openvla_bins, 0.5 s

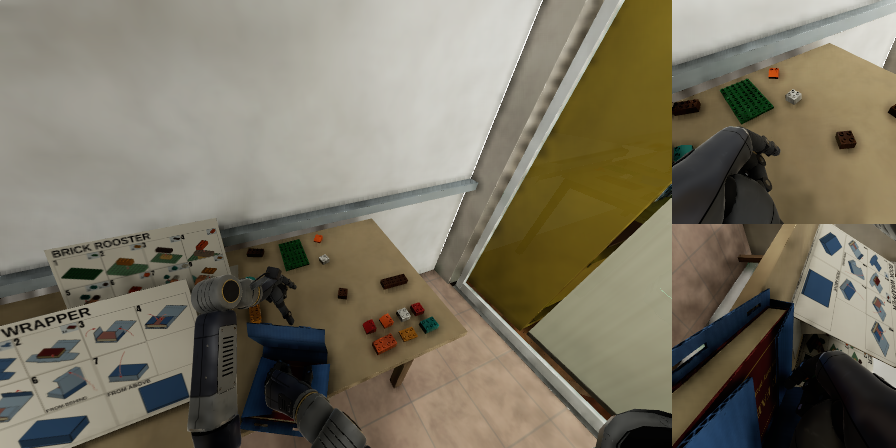R -115 368 558, -3 0 100, -100 4 -3, 51, tips 15 1 124, 15 92 125, 6 44 75, -10 40 66, -21 39 60. L -124 219 630, 51 71 48, 10 51 -86, 72, tips 15 12 123, 15 -106 124, 6 -44 75, -10 -40 66, -21 -39 60. Base. Camera 1444, 0 -79 -61

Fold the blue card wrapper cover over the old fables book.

128 127 123 128 128 128 132 128 129 128 128 127 128 128 128 128 128 128 128 128 128 128 128 128 128 128 128 128 190 128 128 128 128 128 128 128 128 128 128 128 128 128 128 128 128 128 128
